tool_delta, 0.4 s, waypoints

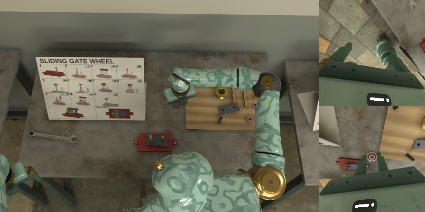R 74 1260 633, 0 100 1, 95 0 32, 28. L -441 1081 252, 0 100 0, 84 0 54, 110. Base. Camera 2222, 0 90 44, 100 0 0

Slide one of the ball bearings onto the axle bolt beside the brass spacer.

R421352513501499472472 L500500500500500500500 B500500500
